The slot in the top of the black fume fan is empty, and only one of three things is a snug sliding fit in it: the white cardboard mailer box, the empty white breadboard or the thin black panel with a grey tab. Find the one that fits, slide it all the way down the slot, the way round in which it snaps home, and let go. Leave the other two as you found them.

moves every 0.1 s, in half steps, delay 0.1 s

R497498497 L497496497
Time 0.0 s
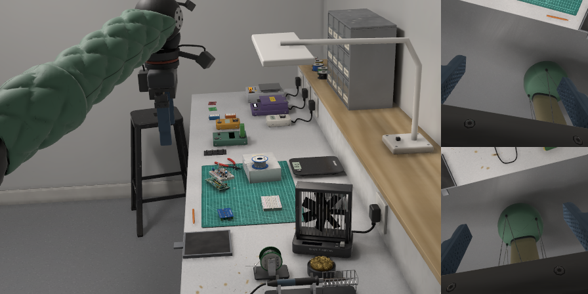C521 R466595519500600500503500400110e414558404 L450593680500600500503500400110e329524719

L490502497
L482512499
L466532501
L449552502
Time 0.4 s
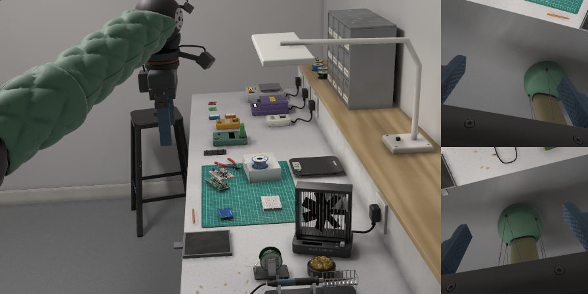C521 R466595519500600500503500400110e414558404 L446598680500600500504500400110e326527721

L438566499
L430578496500500500496
L432580491
L434582485498500499494
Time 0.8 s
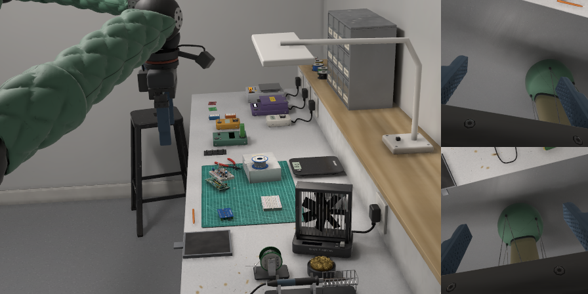C521 R466595519500600500503500400110e414558404 L433615680500600500503500400106e316542728

L440582478493496496500e467582522
L446582472488490492500e458612523
L454580466480486490492
L460578457475484486500
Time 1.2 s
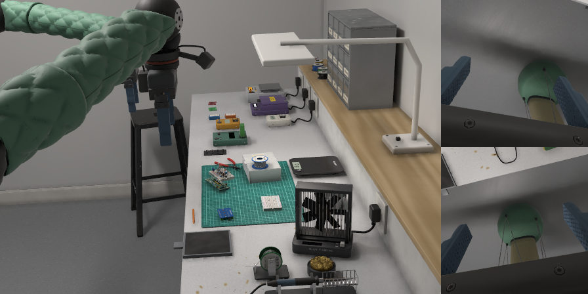C521 R466595519500600500503500400110e414558404 L422633674506599491510490401092e303571733

L467576449475482485492e455624497
L476572441475480485500e460590493
L486568433475478485491e471562492
L496564426478476481500e484546491
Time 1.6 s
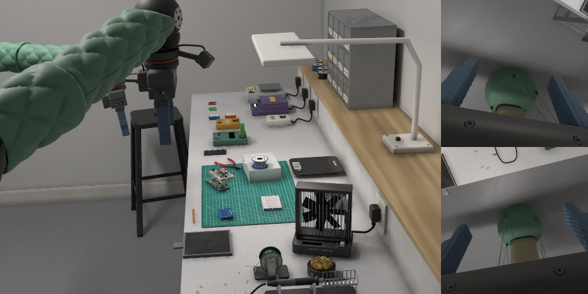C521 R466595519500600500503500400110e414559404 L417650662520594474522470407075e292600731

L505558426485476481491
L511546434490480483500
L514536446496484486500e533498501
L515534448500486487492e535528495
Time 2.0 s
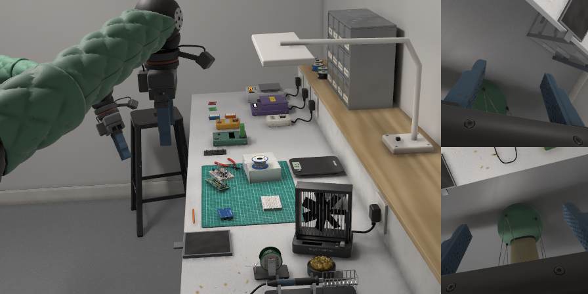C521 R466595519500600500503500400110e415559404 L420662648536589471532459414066e293604731

L517530449506488487500e531590478
L519526447510490486500e532634461
L521524448512490487494e534638454
R497496497 L528530439519490485500
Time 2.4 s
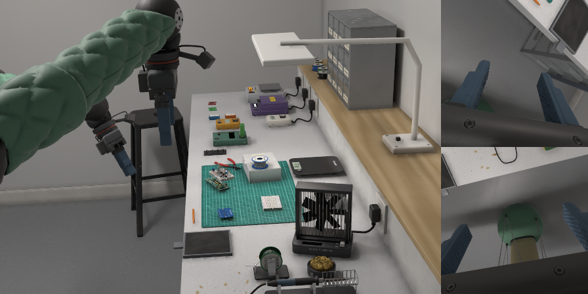C521 R466595519500600500503500400110e415559404 L424669637546586480535461415052e299625724

L538534428526492481500
L542532427531496480500
L542532429535498481500
L540530433535498481500
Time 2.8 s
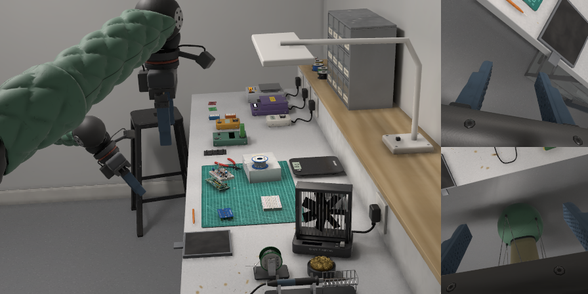C521 R466595519500600500503500400110e415558405 L433677621559581501534476409052e313654708

L538528432535500481500
L538528432534502483500
L541532431532504482500e567562420
L540536433525502486500e559552427
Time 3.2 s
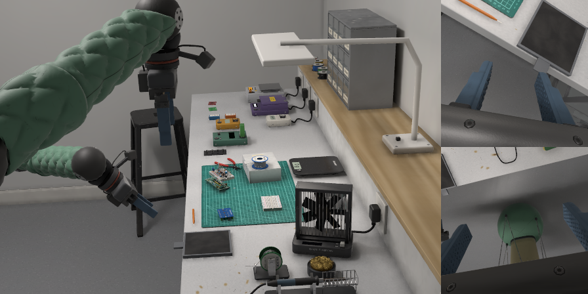C521 R466595519500600500503500400110e415558405 L443684606569570519531496405052e326671691

L535534437512502493500
L523528450
L513518470
L504508487
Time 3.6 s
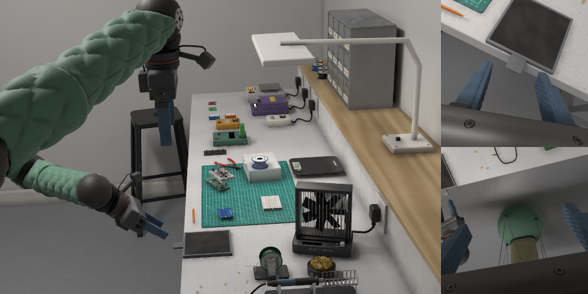C521 R466595519500600500503500400110e415558405 L449691595571566523530500405052e332678680

L499500496
hold
hold
hold
hold
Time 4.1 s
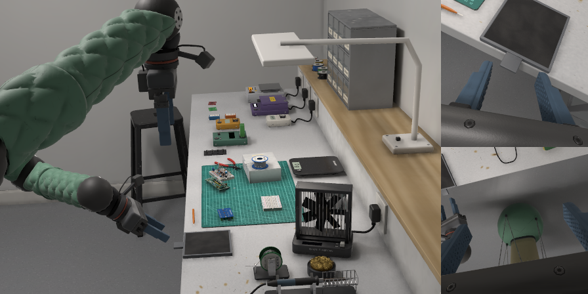C521 R466595519500600500503500400110e415558405 L449691595571567522530500405052e333678679

hold
L496496501
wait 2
L498496499
hold
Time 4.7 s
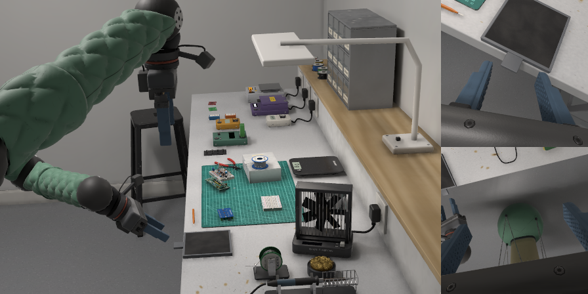C521 R466595519500600500503500400110e415558405 L449691595571567522530500405052e332678680

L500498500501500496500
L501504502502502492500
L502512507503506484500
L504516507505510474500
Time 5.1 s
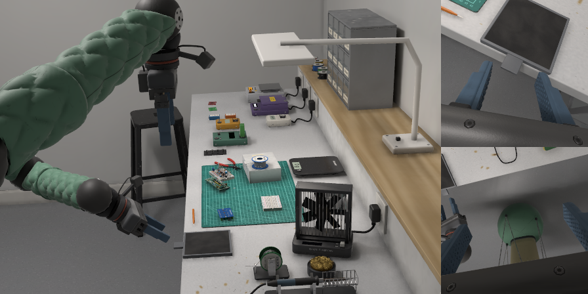C521 R466595519500600500503500400110e415558405 L450693596576562522528499404052e330678681

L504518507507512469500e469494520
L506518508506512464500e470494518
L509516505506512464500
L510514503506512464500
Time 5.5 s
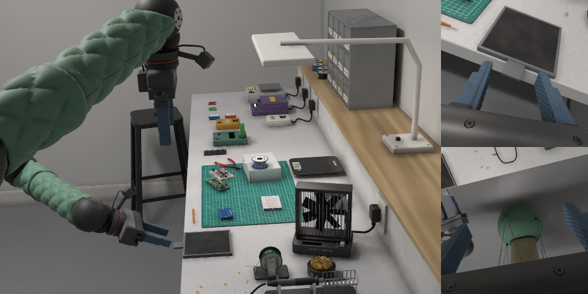C521 R466595519500600500503500400110e415558405 L452697597590539517519498402052e322677685

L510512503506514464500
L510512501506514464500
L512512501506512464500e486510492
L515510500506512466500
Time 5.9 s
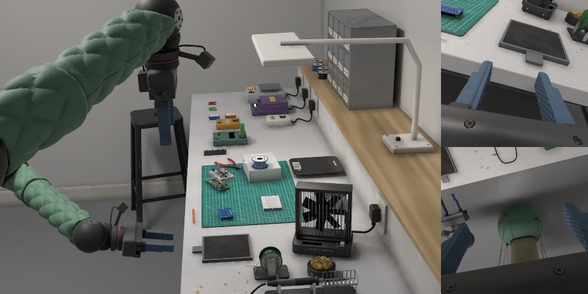C521 R466595519500600500503500400110e415558405 L454700598599513509509499400052e315678685

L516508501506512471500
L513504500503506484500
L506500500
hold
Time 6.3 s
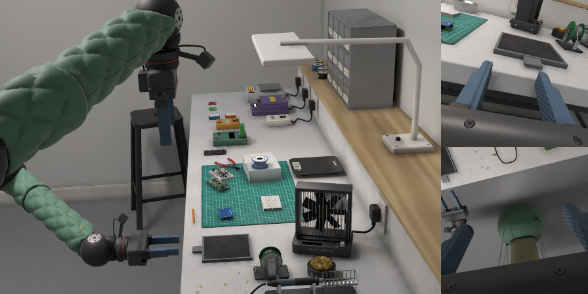C521 R466595519500600500503500400110e415558405 L458702598600500504504500400052e314680684

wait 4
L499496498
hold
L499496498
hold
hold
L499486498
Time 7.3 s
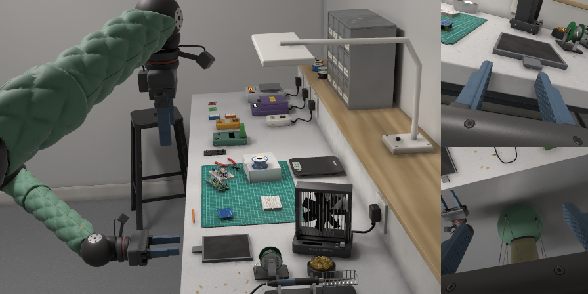C521 R466595519500600500503500400110e415558405 L458702598600500504504500400052e314680684

L504476495501500502500
L516474482500502506500
L529476471500502508500
L537492471500500506500
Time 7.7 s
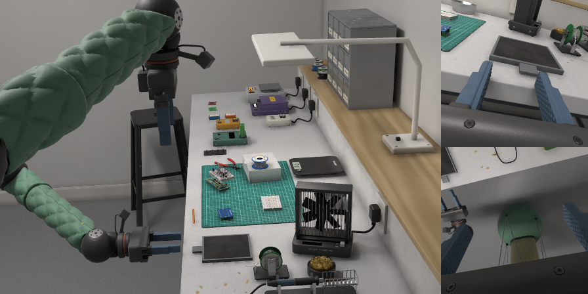C521 R466595519500600500503500400110e415558405 L460698595600503503503500400052e319680682

R499498498 L538510478e542514469
L533512487e534508477
L524508495e526506481
L515502498
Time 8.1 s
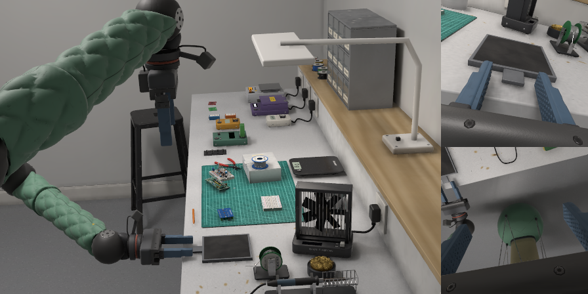C521 R466595519500600500503500400110e415558405 L469700591600505503503500400052e325682678

L506500500
hold
hold
hold
